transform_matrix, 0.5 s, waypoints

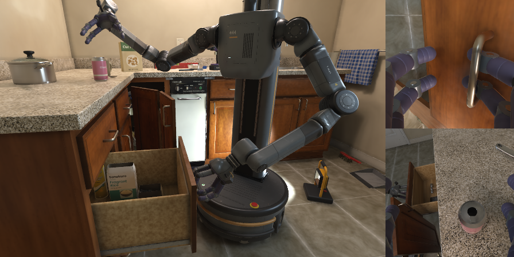R 505 -548 707, 59 58 -57, 62 -77 -15, 151, tips 22 -87 176, 22 87 176, -22 87 176, -22 -87 176. L 537 24 79, 56 -54 -63, 44 -45 78, 40, tips 22 32 175, 22 -28 175, -22 -28 176, -22 28 175. Camera 1150 446 610, -77 -55 -33, -58 81 0
right matrix: 0.525 0.618 0.585 0.505 0.268 -0.773 0.575 -0.548 0.808 -0.145 -0.571 0.707; gripper: 0.151; thumb: 0.022 -0.087 0.176; index: 0.022 0.087 0.176; middle: -0.022 0.087 0.176; ring: -0.022 -0.087 0.176
left matrix: 0.704 0.443 0.556 0.537 0.710 -0.446 -0.545 0.024 0.006 0.778 -0.628 0.079; gripper: 0.040; thumb: 0.022 0.032 0.175; index: 0.022 -0.028 0.175; middle: -0.022 -0.028 0.176; ring: -0.022 0.028 0.175

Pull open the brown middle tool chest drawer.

right matrix: 0.525 0.617 0.586 0.505 0.268 -0.773 0.575 -0.549 0.808 -0.145 -0.571 0.707
left matrix: 0.708 0.451 0.544 0.471 0.707 -0.451 -0.545 0.088 0.000 0.771 -0.637 0.080; gripper: 0.050; thumb: 0.022 0.036 0.176; index: 0.022 -0.032 0.175; middle: -0.022 -0.033 0.176; ring: -0.022 0.032 0.175
